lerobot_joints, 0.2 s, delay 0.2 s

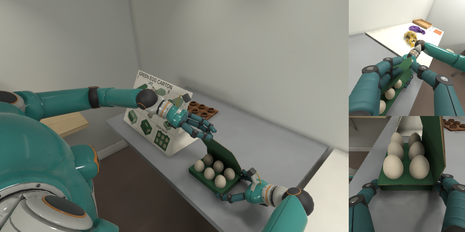R joints 48 45 -20 59 110 -82 -3, 544 -229 26, 5 86 -51, 100 -2 6, 108, tips 0 -64 146, 12 61 147, -12 62 147. L joints 77 36 -56 106 53 -38 126, 504 -151 238, 36 -85 -38, -86 -47 22, 18, tips 0 18 146, 12 -17 147, -12 -17 146. Torso joints 461. Base. Camera 89 -478 644, 54 65 -54, 74 -67 -6
{"right_j1.pos": 47.6, "right_j2.pos": 45.0, "right_j3.pos": -19.7, "right_j4.pos": 58.7, "right_j5.pos": 110.1, "right_j6.pos": -82.0, "right_j7.pos": -3.2, "right_grip.pos": 86, "right_thumb_x.pos": 0.0, "right_thumb_y.pos": -63.7, "right_thumb_z.pos": 146.2, "right_index_x.pos": 11.5, "right_index_y.pos": 61.0, "right_index_z.pos": 147.3, "right_middle_x.pos": -11.5, "right_middle_y.pos": 61.8, "right_middle_z.pos": 146.7, "left_j1.pos": 77.4, "left_j2.pos": 36.0, "left_j3.pos": -55.6, "left_j4.pos": 106.4, "left_j5.pos": 53.5, "left_j6.pos": -37.8, "left_j7.pos": 125.7, "left_grip.pos": 14, "left_thumb_x.pos": 0.0, "left_thumb_y.pos": 17.9, "left_thumb_z.pos": 145.6, "left_index_x.pos": 11.5, "left_index_y.pos": -16.8, "left_index_z.pos": 146.9, "left_middle_x.pos": -11.5, "left_middle_y.pos": -17.4, "left_middle_z.pos": 146.3, "t1.pos": 460.6, "forward.pos": 0.0, "left.pos": 0.0, "turn_left.pos": 0.0}

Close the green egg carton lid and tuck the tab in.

{"right_j1.pos": 47.6, "right_j2.pos": 45.1, "right_j3.pos": -19.8, "right_j4.pos": 58.8, "right_j5.pos": 110.1, "right_j6.pos": -82.1, "right_j7.pos": -3.0, "right_grip.pos": 74, "right_thumb_x.pos": 0.0, "right_thumb_y.pos": -48.4, "right_thumb_z.pos": 148.2, "right_index_x.pos": 11.5, "right_index_y.pos": 49.4, "right_index_z.pos": 149.0, "right_middle_x.pos": -11.5, "right_middle_y.pos": 44.3, "right_middle_z.pos": 148.5, "left_j1.pos": 62.6, "left_j2.pos": 28.3, "left_j3.pos": -50.3, "left_j4.pos": 117.3, "left_j5.pos": 31.6, "left_j6.pos": -50.9, "left_j7.pos": 147.7, "left_grip.pos": 14, "left_thumb_x.pos": 0.0, "left_thumb_y.pos": 18.1, "left_thumb_z.pos": 144.9, "left_index_x.pos": 11.5, "left_index_y.pos": -16.7, "left_index_z.pos": 146.9, "left_middle_x.pos": -11.5, "left_middle_y.pos": -16.6, "left_middle_z.pos": 146.1, "t1.pos": 460.6, "forward.pos": 0.0, "left.pos": 0.0, "turn_left.pos": 0.0}
